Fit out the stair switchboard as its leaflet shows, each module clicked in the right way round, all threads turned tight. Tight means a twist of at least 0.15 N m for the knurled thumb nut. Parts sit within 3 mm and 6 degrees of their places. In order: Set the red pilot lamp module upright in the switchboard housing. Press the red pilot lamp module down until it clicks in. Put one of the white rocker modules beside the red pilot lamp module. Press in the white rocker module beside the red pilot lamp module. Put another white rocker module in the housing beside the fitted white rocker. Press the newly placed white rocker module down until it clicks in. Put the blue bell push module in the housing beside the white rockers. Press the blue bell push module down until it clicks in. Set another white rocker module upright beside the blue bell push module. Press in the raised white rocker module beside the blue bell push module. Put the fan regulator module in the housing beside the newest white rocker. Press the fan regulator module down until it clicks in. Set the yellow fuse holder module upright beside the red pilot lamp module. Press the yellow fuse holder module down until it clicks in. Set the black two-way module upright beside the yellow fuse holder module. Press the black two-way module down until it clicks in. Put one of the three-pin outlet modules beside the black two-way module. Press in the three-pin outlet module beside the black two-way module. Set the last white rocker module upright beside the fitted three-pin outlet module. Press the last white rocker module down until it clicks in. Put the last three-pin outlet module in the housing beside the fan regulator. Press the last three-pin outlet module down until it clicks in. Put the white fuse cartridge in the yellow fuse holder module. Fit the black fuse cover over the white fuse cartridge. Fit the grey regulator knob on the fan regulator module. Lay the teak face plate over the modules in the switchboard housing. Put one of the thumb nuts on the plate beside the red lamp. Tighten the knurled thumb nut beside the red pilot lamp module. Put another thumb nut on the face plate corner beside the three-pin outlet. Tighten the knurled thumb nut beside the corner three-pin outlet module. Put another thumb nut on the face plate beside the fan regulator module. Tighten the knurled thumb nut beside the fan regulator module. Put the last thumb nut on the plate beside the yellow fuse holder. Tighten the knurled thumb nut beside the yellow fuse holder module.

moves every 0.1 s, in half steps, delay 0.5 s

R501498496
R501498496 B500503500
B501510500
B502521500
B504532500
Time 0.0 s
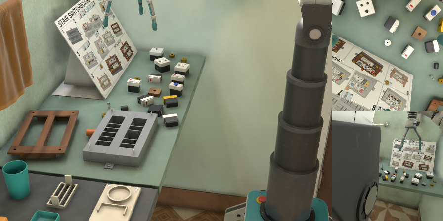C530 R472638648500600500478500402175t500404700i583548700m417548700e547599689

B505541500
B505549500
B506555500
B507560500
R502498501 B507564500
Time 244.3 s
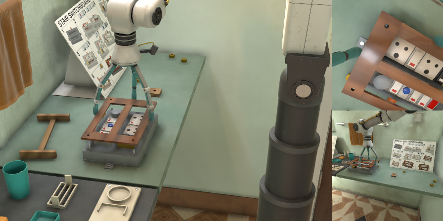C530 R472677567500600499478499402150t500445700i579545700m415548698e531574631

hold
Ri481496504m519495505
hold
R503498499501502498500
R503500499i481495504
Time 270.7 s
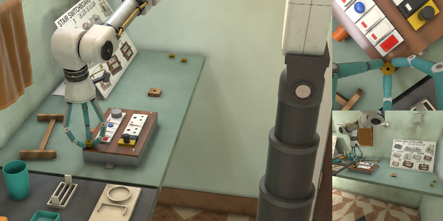C530 R447682529506600507504507400017t500486698i514506699m486508698e502584590

R498498499508640512500e515530495
R498498499508640512500
R497496501508640512500
R499496502508640512500
R499496502508640512500i479496493m520489492e518534487
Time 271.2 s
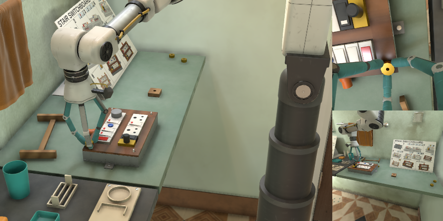C530 R447682529506600507416509446017t500486698i513506698m486507699e504591589

R499498502509640510500
R501498503509640510500
R501498503509640510500m522489491e520538482
R501496503509632510500t500510497i484496495m517492494
R503496503508594507500t500503499i495499498m506497498
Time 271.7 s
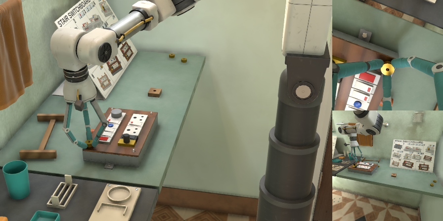C530 R447682528506600507411502546017t500486698i513506698m485507699e508598587

R504494501505542504500t500499500i501500500m499500500
R504492501501472498500t500499500i501501500
R502490501496414494500t500499500i500502500m498501500e482468519
R502490501495380492500t500499500i501502500m498502500e476456523
R501492498493366491500t500499500e476454523
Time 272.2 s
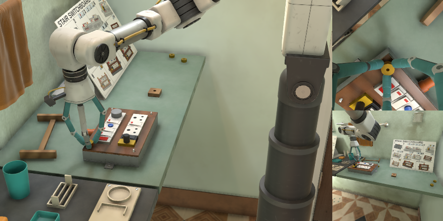C530 R447682528506600507484494599017t500486698i512507698m485507699e512606583

R503494497494364489500t500499499e478458517
R503496499494364489500t500500499m499500500
R501498498492364488500t500499500i501501500
R501498498492362488500t500498501i502501500m500501500
R501498496492362488500e482464508
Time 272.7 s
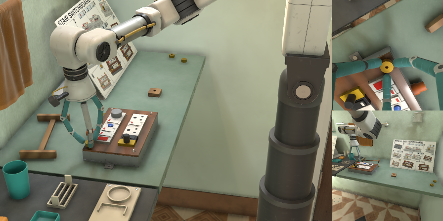C530 R447681529505600508456495589024t500482699i515509699m482509699e511604585

R501498496494362489500t500498501
R501496498494364489500i501501501
R503498499494364489500e483464506
R503498499494364489500
R501498498494362489500
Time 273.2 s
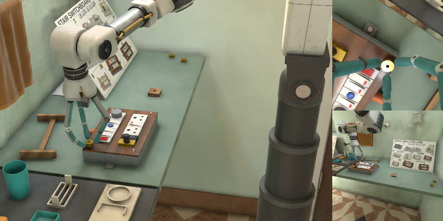C530 R447681529505600508400505508027t500480699i517510699m481510700e507596588

R501498496492362488500
R501496496492362488500
R503498497494364489500e490470503
R501496498493364491500
R503498497494364489500
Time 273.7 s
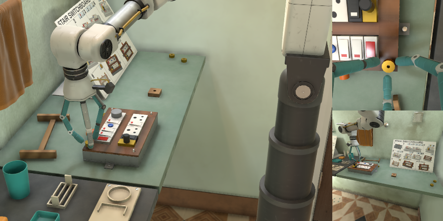C530 R447681529506600508442510419029t500479699i518511700m482510700e503588590

R501498498494362489500
R501498496494362489500e489474496
R501498498492362488500
R503498499492362488500
R503500499492364488500
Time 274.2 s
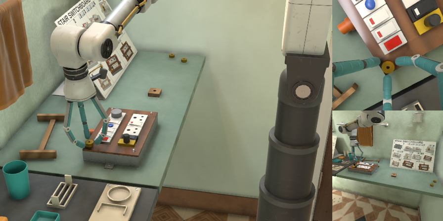C530 R447681529505600508539505408029t500479699i518511700m482510700e501583590

R503502499493364491500e493480497
R503504497493370491500t500503500i497498500m503499500
R503504497496408494500t500505500i495497500m505498500
R503504499497452497500t500505500i495497500
Rt500501500i498499500m501499500
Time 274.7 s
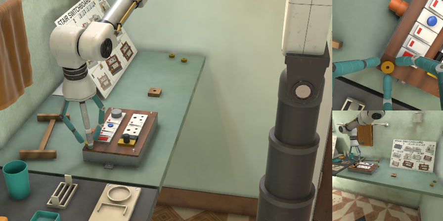C530 R447681529506600508599495487029t500479699i518511700m482510700e499577589

Rt500505498i493496497m506496497
Rt500511496i486491494m514492494
Rt500517494i480488491m520488492
hold
Rt500515495
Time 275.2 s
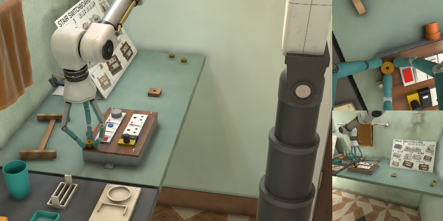C530 R447682529506600508584491553021t500483700i515509700m485509700e498574589

R501498498501524503500
R501498498504568506500
R501498498507608509500e504514500
R501498498507628509500
R501498498507634509500
R503498499507636509500
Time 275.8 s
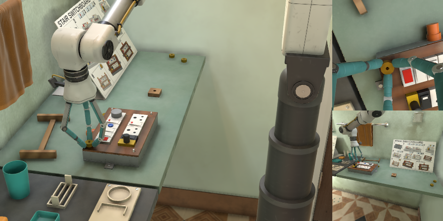C530 R447682529506600507583491555017t500484698i513507699m488508699e498575589

R503498499508638512500e507520503
R503498499508638512500
R501498498509638510500
R503498499509638510500
R503498499509638510500i480490492m517488493e510524497
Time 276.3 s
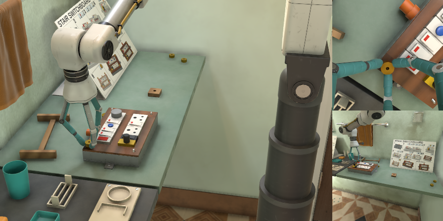C530 R447682529506600507599495486017t500485698i513507699m488508699e499578589

R503498499508638512500
R503498499508636512500
R503498499508636512500
R503498499507638509500e512528496
R503498499507638509500
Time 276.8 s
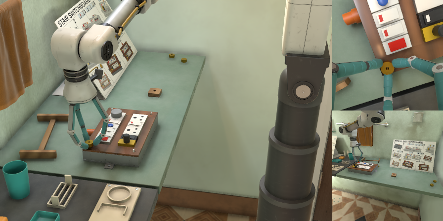C530 R447682529506600507539504408017t500485699i513507699m488508699e501583590

R503498499507638509500i482488492m518488492
R503498499508638512500
R503498499508638512500e514532492
R503498499509636510500
R503498499509636510500
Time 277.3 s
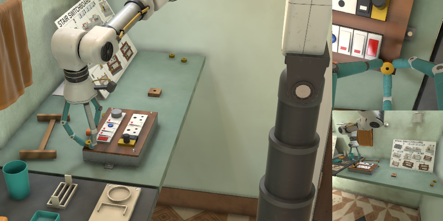C530 R447682529505600507441509419017t500485698i512508699m487507699e504589589

R503498499509636510500
R503498499508638512500e518536486
R503498499508638512500
R503498499508638512500
R503498499508638512500e519536479
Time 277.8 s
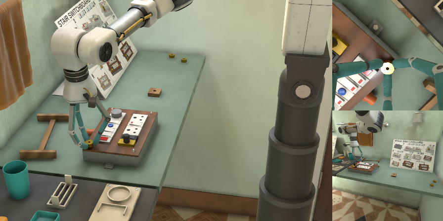C530 R447682529505600507400506499017t500485698i512508699m487507699e507596588

R503496499507612509500t500507498i491494497m509494497
R503494499504568506500t500501500i500500501m501500500
R503492499500506500500t500499500i501501500m499501500
R501492498498442495500t500499500m498501500
R501490498495396492500t500499500i501501499
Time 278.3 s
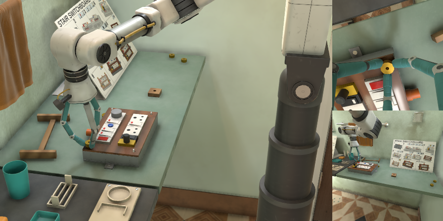C530 R447682529506600507456496590017t500485698i513507699m487507699e511604585

R501492496493372491500t500498500m498501500e477458521
R501492496493366491500i502501500m498501500e477456521
R501496496494366489500e478456519
R503498499494366489500i502501500m498501500
R503498499494364489500t500499500
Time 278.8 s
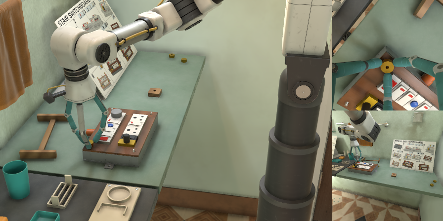C530 R447682529506600507498493600021t500482699i515508700m486508699e513607583

R501498498492364488500
R501496498494364489500m499501500e482462508
R501498496494366489500
R501496496494366489500
R501498496492366488500t500499500
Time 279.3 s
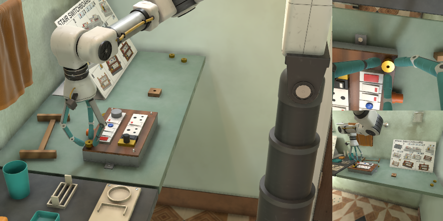C530 R447681529505600508418500558026t500480699i516510699m484510699e508599587

R503498499492364488500e485466505
R501498498494364489500
R503498499494364489500
R501498496494366489500
R501498496492366488500
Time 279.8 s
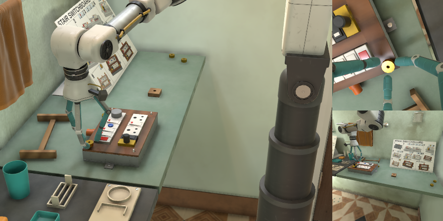C530 R447681529505600508413509452029t500479699i518510699m482511699e505591589

R501496498493366491500e489470502
R503498499493364491500
R503496499493364491500
R503498497494364489500
R501498496494366489500
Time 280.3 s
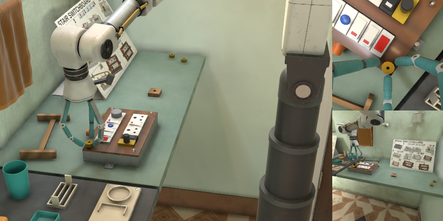C530 R447681529506600508495508400029t500478699i518510699m482511699e502585590

R501500498494366489500e490478494
R501502498494364489500
R501502498494364489500
R501504496493388491500t500504500i497498500m504498500
R501504498496432494500
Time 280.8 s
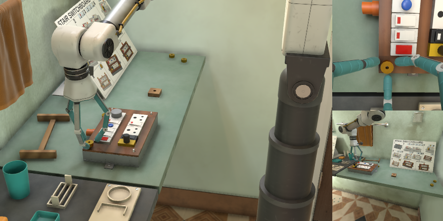C530 R447681529505600508582500443029t500478699i518510699m482511699e500579590

Rt500504500m504498500
R501502498t500504500i497498500m503498500
Rt500501500i498499500
Rt500507498i491495497m510494497
Rt500512496i484491494m516490494
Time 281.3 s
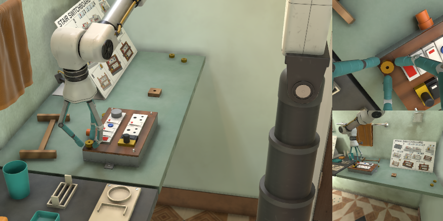C530 R447682529506600508593492537028t500479699i517510699m482511699e498575589

Rt500513495i483490493m517489492
Ri483491493m517489492
Ri482491493
R503498499501526503500t500513496
R503496499504572506500i481490492m518489492e503506503
R503498499507614509500
R501498498508638512500
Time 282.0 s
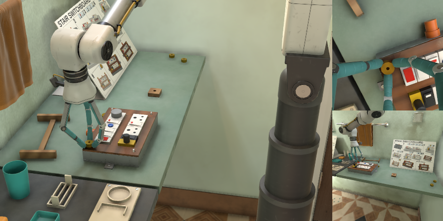C530 R447682529506600508587491548017t500485698i514507699m487508699e498575588

R501498498508644512500e507520503
R501498498508646512500
R503496499508646512500
R503496499508648512500
R503498499508648512500e511526500
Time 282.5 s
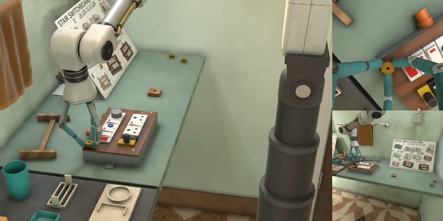C530 R447682529506600507598493516017t500485698i513507699m488508699e498577589

R503498499508648512500i480491492m517488492
R503498499508646512500
R503498499508646512500
R501496498508646512500e510528495
R501496498509648510500
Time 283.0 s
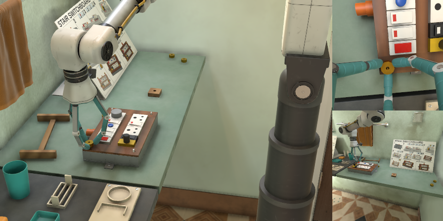C530 R447682529506600507560503420017t500485698i514507699m488508698e501582590

R501496498508648512500
R503498499508646512500
R503496499508646512500e515532493
R503498499508646512500
R503498499508648512500
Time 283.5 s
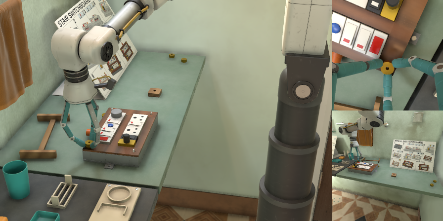C530 R447682529505600507456509410017t500485698i513507698m487508698e503588590

R503496499508646512500e518536487
R503496499508646512500
R503496499508646512500
R503498497508648512500e519540479
R503496499508648512500
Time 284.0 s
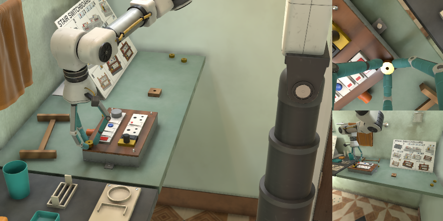C530 R447682529506600507400506499017t500485698i513507698m487507698e507596588

R501496498507620509500t500507498i491495497m509494497
R501494498504574506500t500501500i499500500m500500501
R501492498502506501500t500499500i501500500m499500500
R503490499500440496500t500498500i501501500m499500499e485474511
R501490498497392492500t500498500i501501500m499501499e477460521
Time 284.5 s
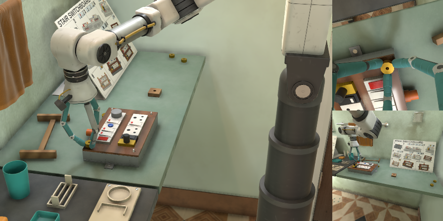C530 R447682529505600507453496588017t500485698i513507698m487507699e511604585

R501492498494370489500t500498500i501501500m499501500e474456522
R503494497492364488500m499501500e477458521
R503496497492362488500i501500500m498501500
R503496499494362489500t500499500i502501500m498501500
R501498498494362489500
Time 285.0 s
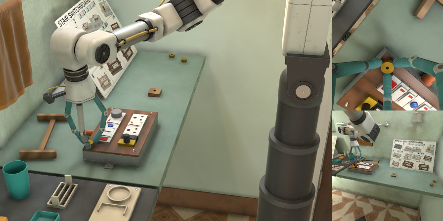C530 R447682529505600507491493599021t500483699i514508699m485508699e513607583

R501498498492362488500t500499501i502501501m498501501e480460512
R501498498492362488500
R501498496492362488500t500499500
R503498497494362489500
R501496498494360489500e485466505
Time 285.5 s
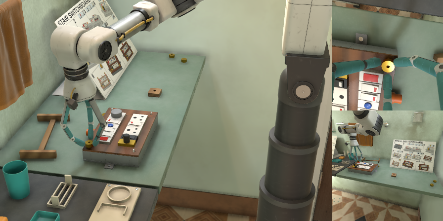C530 R447681529506600508417500555025t500481699i516509699m484509699e508599587

R503498499494360489500
R501496498492360488500
R503498497492362488500e487468501
R501498498494362489500
R501498496494362489500
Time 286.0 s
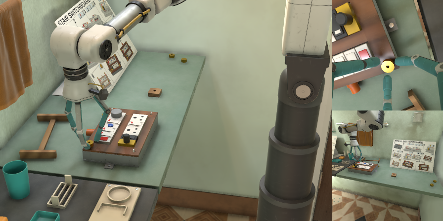C530 R447681529506600508415509447029t500479699i518510700m482510700e505591589

R501498496494362489500
R501498496492362488500
R501498498491360490500e487472499
R503500499492360488500
R501500498493360491500
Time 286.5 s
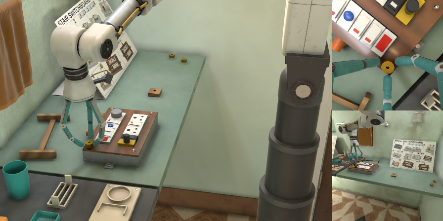C530 R447681529506600508503507400029t500479699i518510700m482510700e502584590

R503502499494362489500
R501502498495386492500t500504500i495497500m505497500
R503504499496430494500
R503504499t500504501i495497500m505497500
Rt500504501i499500500
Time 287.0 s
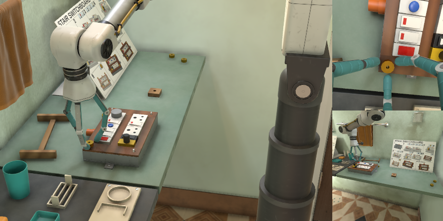C530 R447681529506600507588498452029t500479699i518510700m482510700e499579590

Rt500504498i493496497m507496497
R501500498t500510496i486491494m515492494
Rt500513494i480488491m520489491
Rt500514495i480488492m521489492
Rm521489491
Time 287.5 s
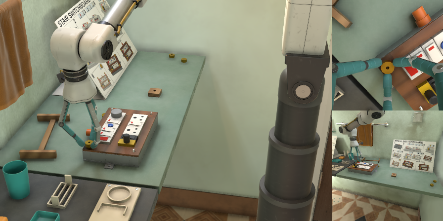C530 R447682529506600508597492522021t500483699i514508700m485508700e498576589

Ri480488492
R501498498501526503500
R501498498504570506500e502506501
R501498498507612509500
R501498498508634512500
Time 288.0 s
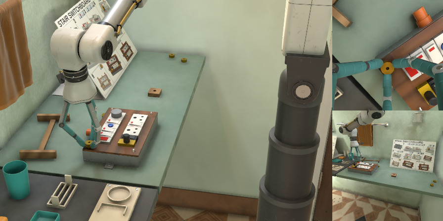C530 R447682529506600507597492522017t500485698i512508699m487507699e498577589

R501498498508642512500
R501498498508642512500i478490491m518487492e510522502
R501498498508644512500
R501498498508644512500
R503498499508644512500
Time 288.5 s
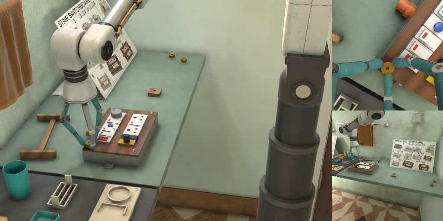C530 R447682529506600507598496479017t500485698i513507699m488508699e499578589

R503498499508644512500i477491491m518486492e511526500
R503498499508644512500
R500498500508642512500
R501498498508642512500
R500498500508644512500e513530494
